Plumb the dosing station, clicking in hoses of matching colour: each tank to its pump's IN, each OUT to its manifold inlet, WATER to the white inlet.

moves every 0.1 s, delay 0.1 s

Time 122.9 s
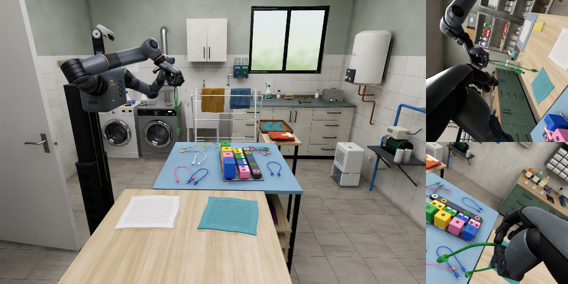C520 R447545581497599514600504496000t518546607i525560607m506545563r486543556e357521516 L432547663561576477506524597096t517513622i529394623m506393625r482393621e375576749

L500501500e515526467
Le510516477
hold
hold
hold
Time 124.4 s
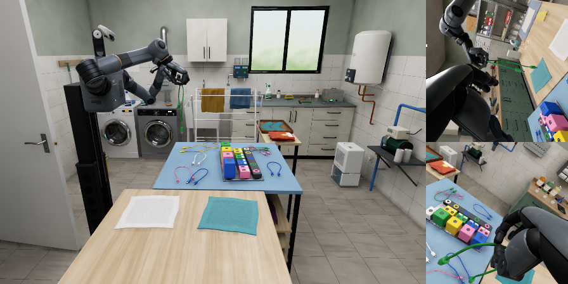C520 R454545598495599514600504508000t518546607i525560607m506545563r486543556e370521521 L428547677563576485494524597096t517513622i529394623m506393625r482393621e370587743

R500500500 B500500559
B500500564
B500500569
B500500573
R499500502 L499499502 B500500577
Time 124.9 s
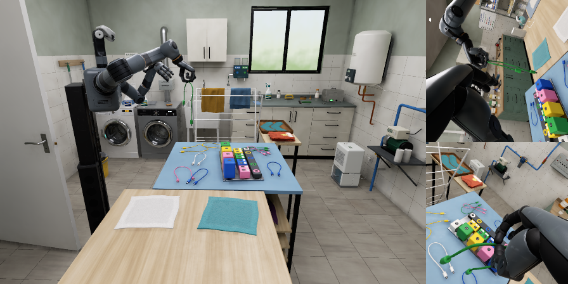C520 R459546627492599512596504529000t518546607i525560607m506545563r486543556e395521536 L418547699565576499474524593096t517513622i529394623m506393625r482393621e345587752

B500500580
B500500582
R499499500 B500500583
B500500584
B500500584
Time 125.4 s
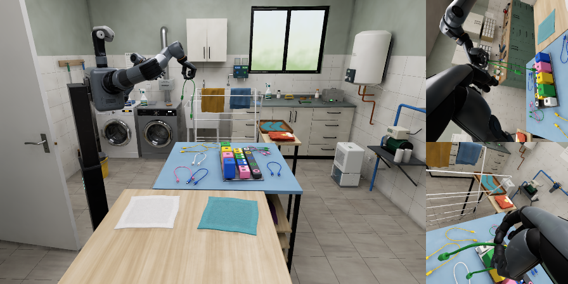C520 R455546674488599509581504559000t518546607i525560607m506545563r486543556e423521564 L392547729562576520445524580096t517513622i529394623m506393625r482393621e310587755

B500500583
B500500581
B500500578
B500500575
L500500499 B500500571
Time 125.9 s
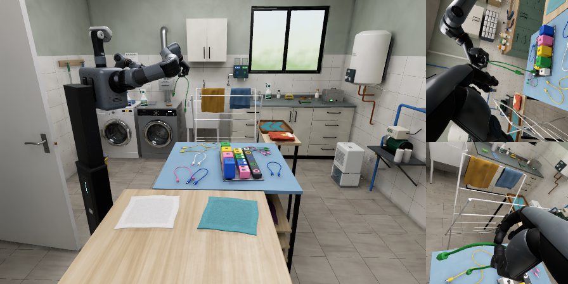C520 R438546714486599505559504580000t518546607i525560607m506545563r486543556e440521600 L361547747553576538423524559096t517513622i529394623m506393625r482393621e275587747

B500500567
B500500562
B500500556
R501500499 B500500550
L501500499 B500500543
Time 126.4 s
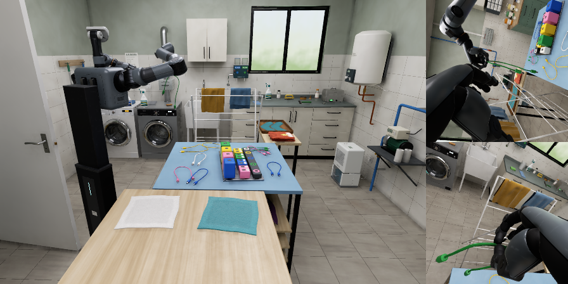C520 R419546739486599502540504591000t518546607i525560607m506545563r486543556e446521631 L336547754543576548412524541096t517513622i529394623m506393625r482393621e250587733

B500500536
R501499498 B500500529
B500500522
R501500499 B501500514
R502500499 L502500499 B501500506
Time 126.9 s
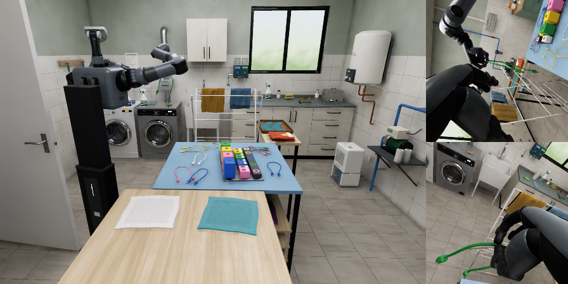C520 R405545751486599500528504596000t518546607i525560607m506545563r486543556e446521647 L321547755537576554407524529096t517513622i529394623m506393625r482393621e238587723

L502500500 B502500503
R501500500 B507500505
B514500509
B521500515
B527500521
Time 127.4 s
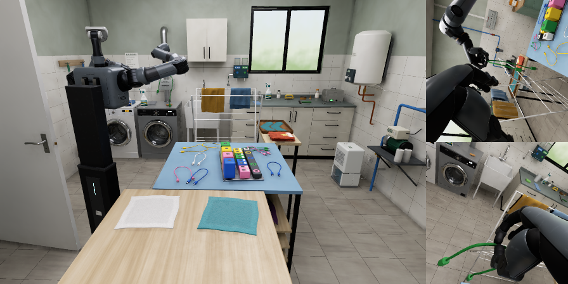C520 R404545755486599500526504597000t518546607i525560607m506545563r486543556e447521653 L320546758535576555407524527096t517513622i529394623m506393625r482393621e238587725

B532501526
L499501504 B538501529
B543501531
R499500501 B548501533
B552502537
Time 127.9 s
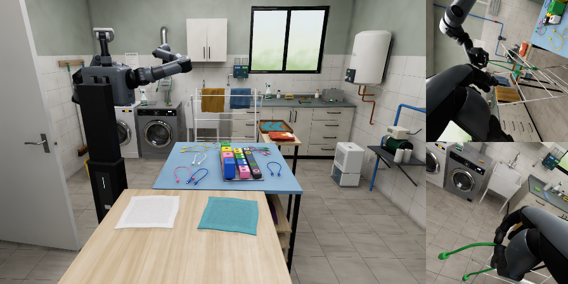C520 R397545784486599498516504599000t518546607i525560607m506545563r486543556e450521682 L314547778530576558405524518096t517513622i529394623m506393625r482393621e235586736

B556502540
B559503542
B562503544
B565503545
B567503544
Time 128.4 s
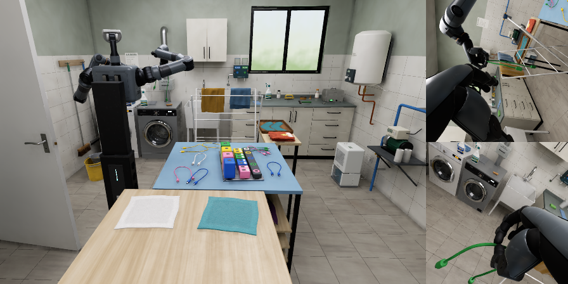C520 R381546826486599496501504600000t518546607i525560607m506545563r486543556e449521732 L299547808520576562403524503096t517513622i529394623m506393625r482393621e228586752

B568503545
L499500500 B568503546
B568503546
B567503545
R498499499 B566503544
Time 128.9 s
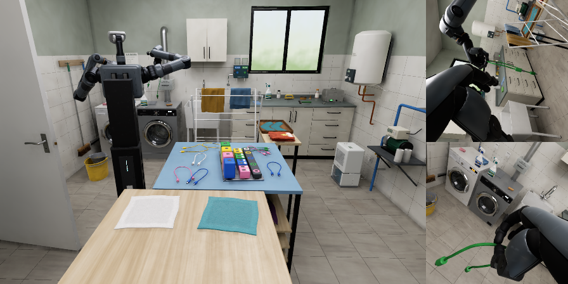C520 R355546871487599494483504598000t518546607i525560607m506545563r486543556e438521790 L278547838509576564404524486096t517513622i529394623m506393625r482393621e218587771

B564503542
B562503541
B559503538
B555503536
B551502532
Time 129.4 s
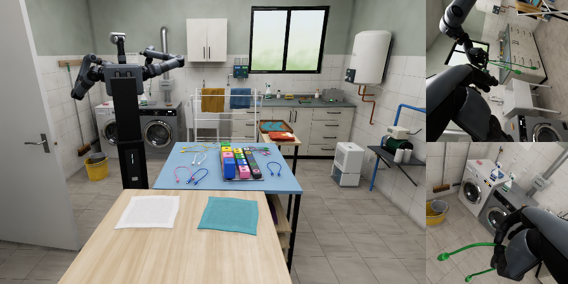C520 R324546907488599491467504594000t518546607i525560607m506545563r486543556e419521842 L253547863499576565408524470096t517513622i529394623m506393625r482393621e205587787

B546502529
B542502526
B537502524
B531501519
B524501515
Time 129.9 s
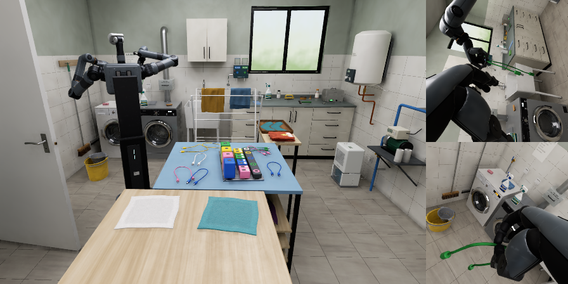C520 R300546929489599490457504590000t518546607i525560607m506545563r486543556e401521877 L234547877492576564411524460096t517513622i529394623m506393625r482393621e194586797

R503499497 L503499498 B519501511
B513501508
B506501504
B504501499
B512501490
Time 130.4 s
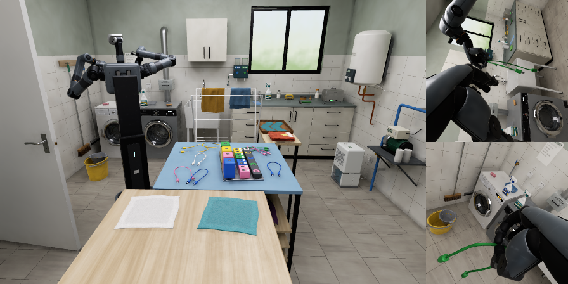C520 R293546936490599490455504589000t518546607i525560607m506545563r486543556e394521888 L229547882490576564413524458096t517513622i529394623m506393625r482393621e190586801

B523500477
B535500461
R498504510 B544498448
R500504511 L499503511 B552497440
B557497434
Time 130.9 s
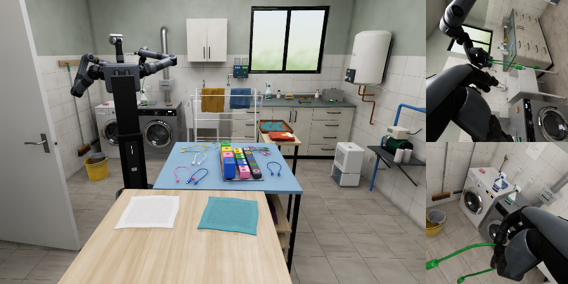C520 R302545950489599492465504593000t518546607i525560607m506545563r486543556e396521893 L232547904497576565409524468096t517513622i529394623m506393625r482393621e186586824

R504500501499500501500 B559496435
B559496434
L502499497 B556496437
B551496444
B544497452
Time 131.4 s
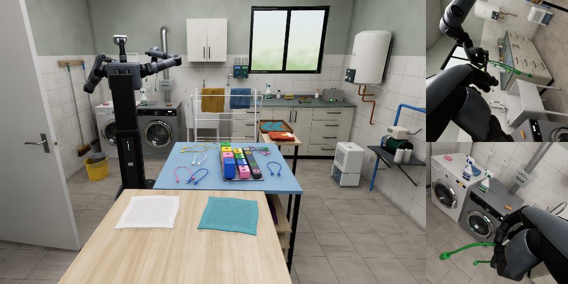C520 R328546978486599493487505599000t518546607i525560607m506545563r486543556e406521899 L249547948512576564404524489096t517513622i529394623m506393625r482393621e185586880

B535497464
L500498495 B525498476
B513498489
R497497493 L497497492
R496497493501500499500 L496498493 B500498502
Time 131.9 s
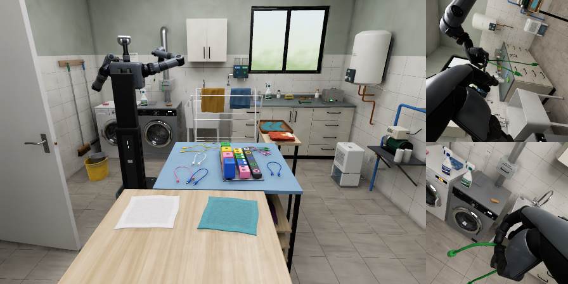C520 R342546988485599495497505600000t518546607i525560607m506545563r486543556e411521900 L261547968518576562403524499096t517513622i529394623m506393625r482393621e190586911

R497497495 B501498499
B503498497
B504498495
B506498494
B507498493
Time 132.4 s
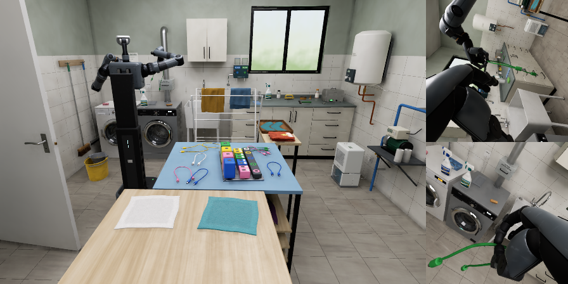C520 R342545988486599496498504600000t518546607i525560607m506545563r486543556e411521901 L260547967519576562403524500096t517513622i529394623m506393625r482393621e190586912

B507498494
B507498495
B508498494
B509498492
B509498492
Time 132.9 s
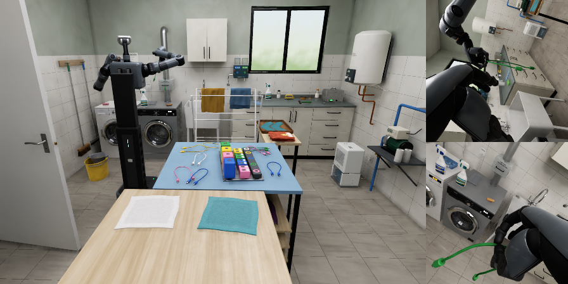C520 R346545990486599496501504600000t518546607i525560607m506545563r486543556e413521902 L264547972521576562403524503096t517513622i529394623m506393625r482393621e192586919

B510498492
B510498492
B510498492
B510498492
B511498491
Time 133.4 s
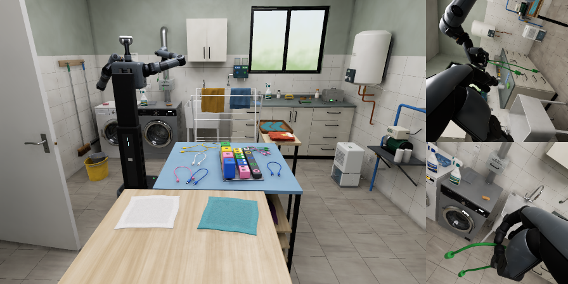C520 R352546994486599496505504600000t518546607i525560607m506545563r486543556e415521902 L269547979523576561403524507096t517513622i529394623m506393625r482393621e195586928

B511498491
B510499492
B510499492
B510499492
B509499491
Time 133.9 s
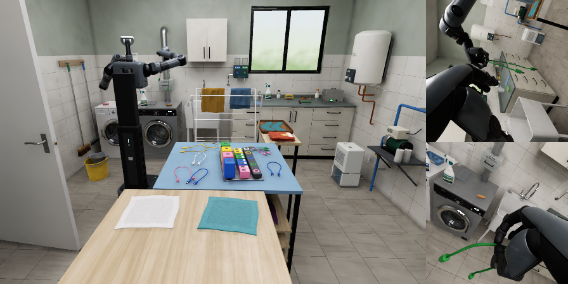C520 R357546997486599497509504599000t518546607i525560607m506545563r486543556e417521903 L274547986526576560404524511096t517513622i529394623m506393625r482393621e198586938

B509499493
B508499492
B507499493
B506499494
B506499494
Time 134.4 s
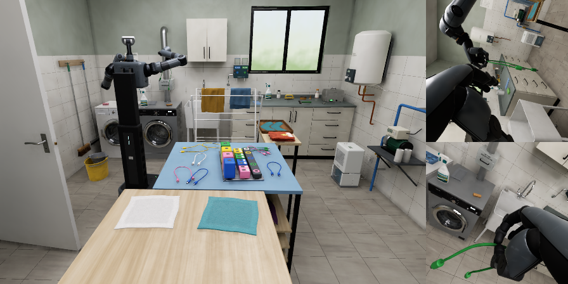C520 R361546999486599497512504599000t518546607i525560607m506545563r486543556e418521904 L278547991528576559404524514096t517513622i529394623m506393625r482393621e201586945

B505499494
B504499495
B503499496
hold
hold
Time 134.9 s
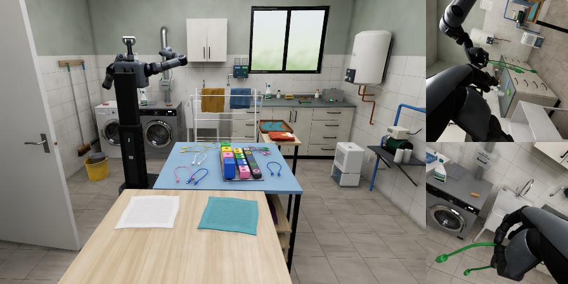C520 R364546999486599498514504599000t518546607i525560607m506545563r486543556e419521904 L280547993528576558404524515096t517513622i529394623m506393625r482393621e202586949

B501499498
hold
B501499498
B501499498
hold
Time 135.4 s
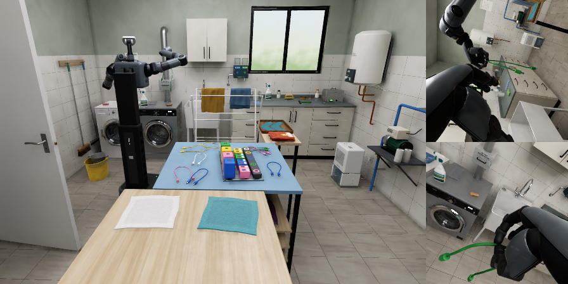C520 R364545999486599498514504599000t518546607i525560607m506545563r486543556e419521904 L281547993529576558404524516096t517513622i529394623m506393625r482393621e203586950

B502499498
B503499497
B503499497
B503499498
B503499498
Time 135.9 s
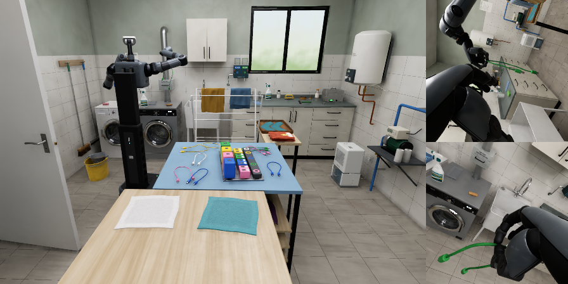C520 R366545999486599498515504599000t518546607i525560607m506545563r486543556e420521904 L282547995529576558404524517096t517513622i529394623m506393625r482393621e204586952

B503499497
B504499497
B504499496
B504499496
B505499496
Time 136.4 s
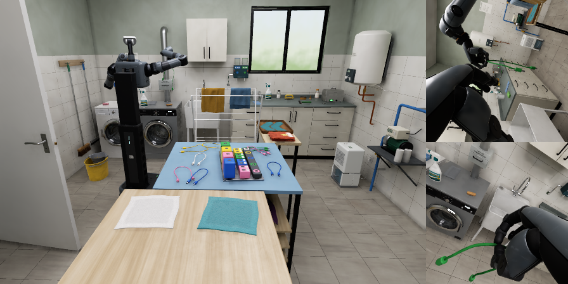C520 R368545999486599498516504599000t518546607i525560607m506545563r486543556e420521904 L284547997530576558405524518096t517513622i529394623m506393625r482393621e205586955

B505499495
B505499496
B505499496
B505499495
B505499495
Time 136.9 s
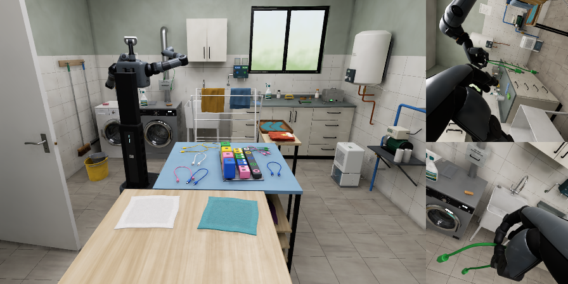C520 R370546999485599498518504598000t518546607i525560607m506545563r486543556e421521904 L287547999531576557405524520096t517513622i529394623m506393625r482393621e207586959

B505499495
B506499495
B506499495
B505499495
B505499495
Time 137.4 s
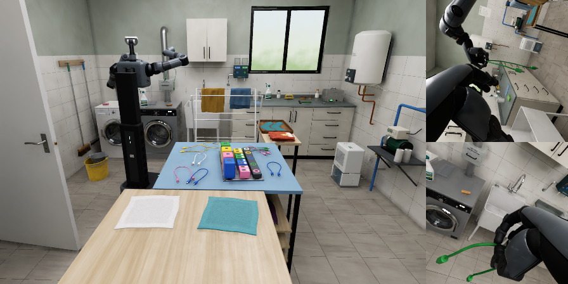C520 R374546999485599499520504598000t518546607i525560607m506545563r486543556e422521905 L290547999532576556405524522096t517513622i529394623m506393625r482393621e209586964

B505499494
B506499494
B505499495
B505499495
B505499495
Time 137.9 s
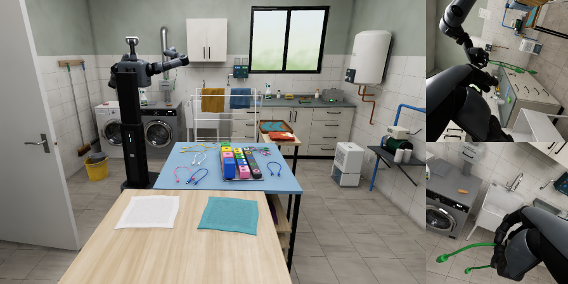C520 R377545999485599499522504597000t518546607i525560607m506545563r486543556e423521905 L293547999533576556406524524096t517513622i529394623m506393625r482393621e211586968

B505499495
B505499496
B504499496
B504499496
B504499495
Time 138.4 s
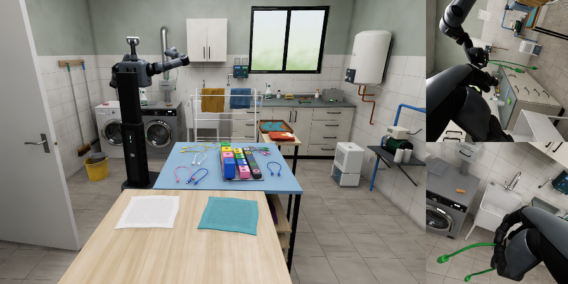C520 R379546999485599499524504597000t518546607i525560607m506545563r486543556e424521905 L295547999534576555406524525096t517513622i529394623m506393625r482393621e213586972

B504499495
B503499496
B503499497
B503499497
B503499497
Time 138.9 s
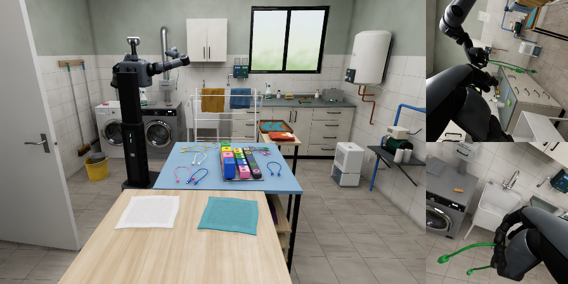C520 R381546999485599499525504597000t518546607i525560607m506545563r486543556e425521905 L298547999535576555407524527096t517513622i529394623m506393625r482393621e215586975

hold
B502499498
hold
B501499498
hold
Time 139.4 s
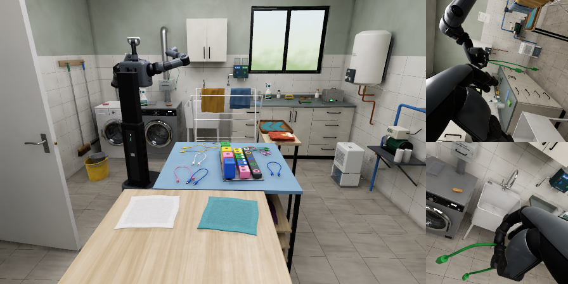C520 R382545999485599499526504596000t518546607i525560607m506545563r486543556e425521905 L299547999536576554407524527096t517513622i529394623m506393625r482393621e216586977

hold
B505499495
B515498485
B527498475
R506503505 L506502505 B537498471
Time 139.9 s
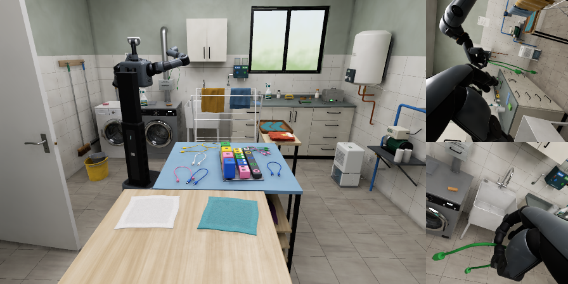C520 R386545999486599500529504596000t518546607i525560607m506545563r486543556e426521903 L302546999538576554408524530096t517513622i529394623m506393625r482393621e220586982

B546498467
B553498456
B557497449
B558497446
L502499497 B558497446
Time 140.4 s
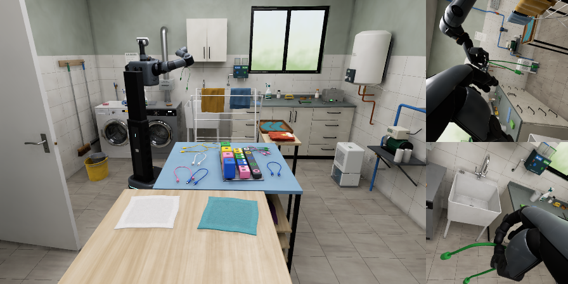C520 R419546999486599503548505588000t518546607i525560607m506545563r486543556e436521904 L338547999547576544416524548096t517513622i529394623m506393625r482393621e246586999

B555498450
B549498454
B541499462
L496499498 B532500472
B521500483
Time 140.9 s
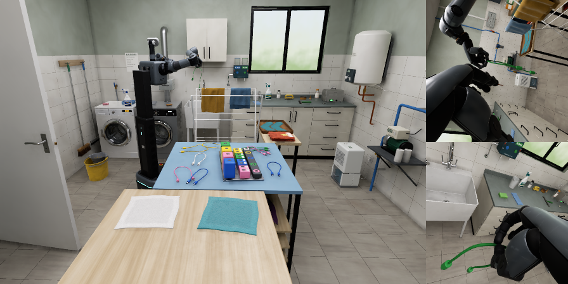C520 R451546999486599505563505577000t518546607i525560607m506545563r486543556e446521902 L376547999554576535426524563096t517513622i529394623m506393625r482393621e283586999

R494497497 L493498496 B509500493
B502501498
B500501499
R497498498 B501500496
B503500494
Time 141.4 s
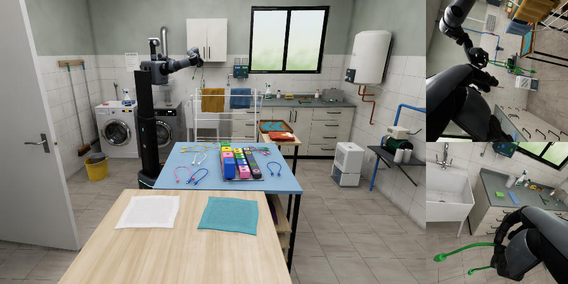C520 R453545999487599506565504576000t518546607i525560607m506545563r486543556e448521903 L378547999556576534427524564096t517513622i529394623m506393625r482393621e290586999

B505500492
B506500493
B506500493
B507500493
B508500492
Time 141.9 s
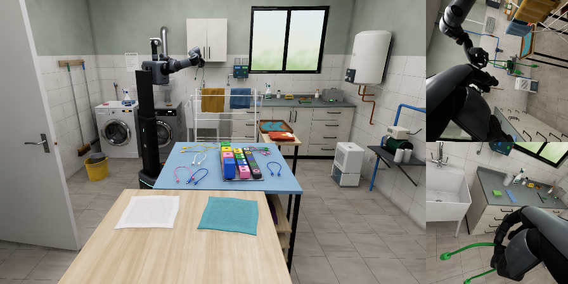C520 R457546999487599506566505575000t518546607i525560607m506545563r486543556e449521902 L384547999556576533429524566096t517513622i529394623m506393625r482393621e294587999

B508500492
B509500492
B510500491
B510500490
B510500489
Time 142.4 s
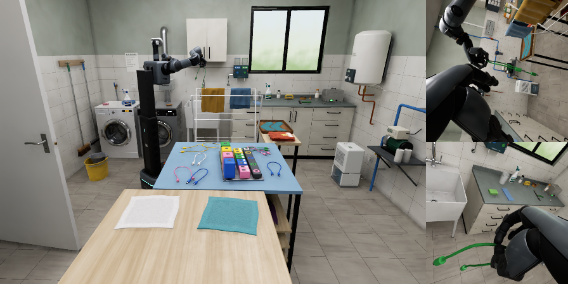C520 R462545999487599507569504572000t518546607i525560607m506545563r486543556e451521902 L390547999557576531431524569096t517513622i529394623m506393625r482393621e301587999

B510500489
B510500489
B511500490
B511500489
B510500489
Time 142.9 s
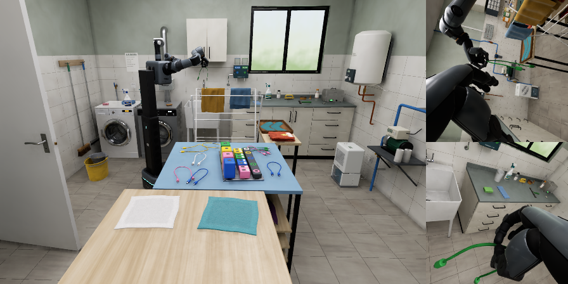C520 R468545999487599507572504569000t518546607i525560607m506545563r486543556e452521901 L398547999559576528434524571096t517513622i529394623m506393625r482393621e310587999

B510500490
B510500490
B509500491
B508500491
B508500492
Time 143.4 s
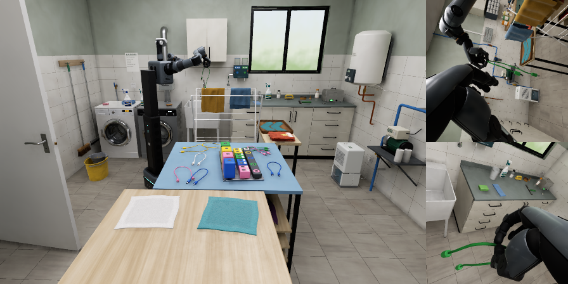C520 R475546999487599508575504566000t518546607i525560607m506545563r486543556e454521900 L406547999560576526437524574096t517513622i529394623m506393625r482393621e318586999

B508500492
B507500493
B505500494
B504500495
B504500496
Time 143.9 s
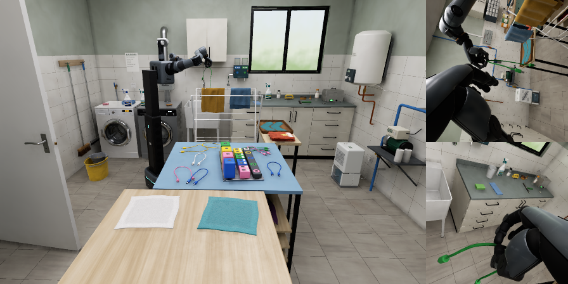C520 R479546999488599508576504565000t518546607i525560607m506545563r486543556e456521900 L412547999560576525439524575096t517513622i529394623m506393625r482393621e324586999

B503500497
B501500498
hold
B501500499
hold
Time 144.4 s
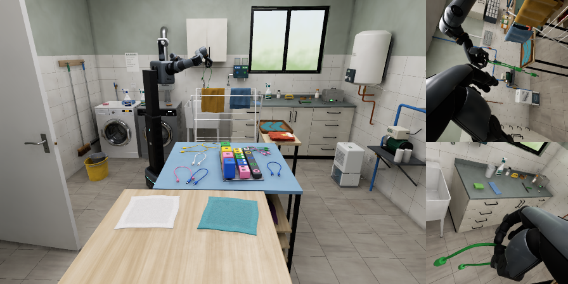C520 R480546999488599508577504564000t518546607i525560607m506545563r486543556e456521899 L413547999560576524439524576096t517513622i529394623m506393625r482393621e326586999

hold
B501500499
B502500498
B502500498
B502500497
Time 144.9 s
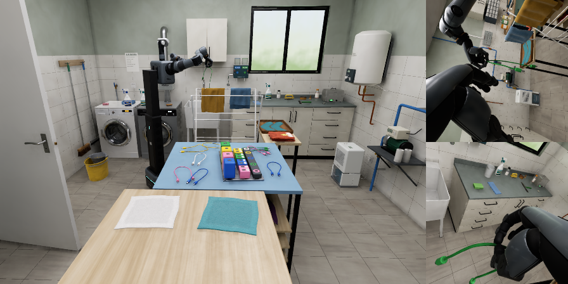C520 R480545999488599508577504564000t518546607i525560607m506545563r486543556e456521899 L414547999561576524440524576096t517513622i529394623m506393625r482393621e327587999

B503500497
B503500496
B503500497
B503500496
B504500496
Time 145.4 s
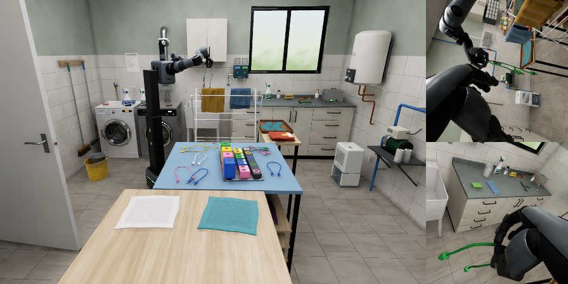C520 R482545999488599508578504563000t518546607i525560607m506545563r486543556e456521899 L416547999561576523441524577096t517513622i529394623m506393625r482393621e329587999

B504500496
B504500496
B505500495
B505500495
B505500495
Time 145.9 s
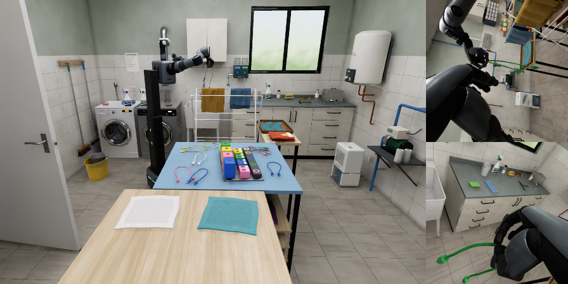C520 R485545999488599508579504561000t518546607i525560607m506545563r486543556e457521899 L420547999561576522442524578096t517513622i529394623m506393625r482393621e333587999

B505500495
B505500495
B505500495
B505500494
B506500494
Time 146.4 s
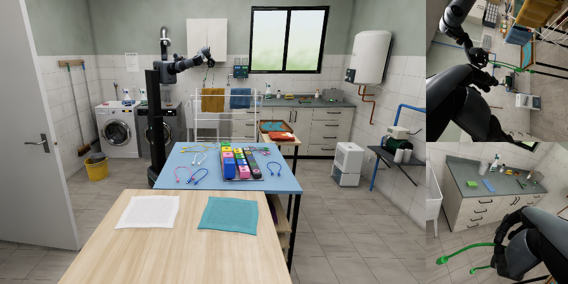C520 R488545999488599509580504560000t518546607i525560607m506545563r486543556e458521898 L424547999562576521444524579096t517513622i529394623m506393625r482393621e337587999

B506500494
B505500495
B505500495
L499499500 B505500495
B506500494
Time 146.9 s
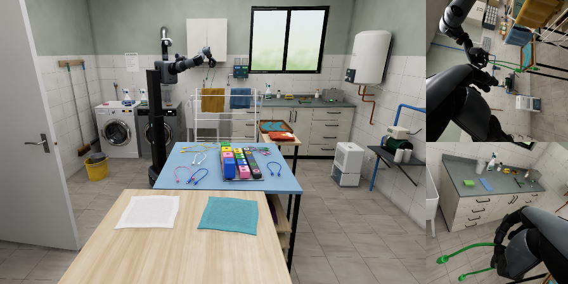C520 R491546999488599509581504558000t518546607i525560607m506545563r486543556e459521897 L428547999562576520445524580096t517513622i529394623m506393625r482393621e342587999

B505500494
B505500495
B505500495
B505500495
B504500495
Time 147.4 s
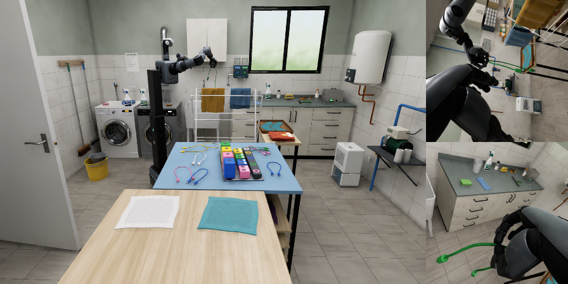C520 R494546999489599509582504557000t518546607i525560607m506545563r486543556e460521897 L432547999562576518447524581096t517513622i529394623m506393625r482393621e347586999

B504500496
B504500496
B504500496
B504500496
B504500496
